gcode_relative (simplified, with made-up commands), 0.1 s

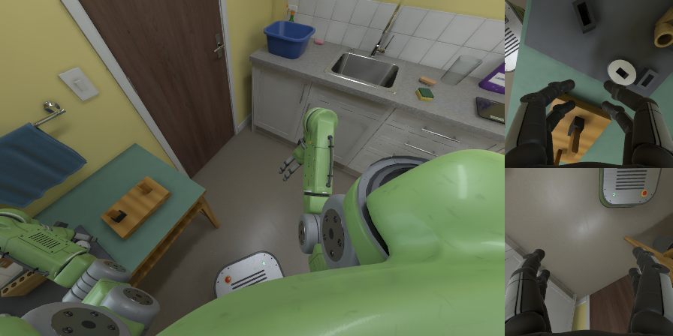R 381 -341 219, 0 0 -100, 0 100 0, 126, tips 18 -74 147, 18 74 147, -18 74 147, -18 -74 147. L 430 542 109, 0 0 -100, 48 88 0, 42, tips 18 29 147, 18 -29 146, -18 -29 147, -18 29 146. Base. Camera 98 -24 808, 51 -20 -84, -36 -93 0

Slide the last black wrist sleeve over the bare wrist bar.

T2 G91 G1 X-17.2 Y9.2 Z-4.7 A-0.1 B-0.1 C4.1 S41.9
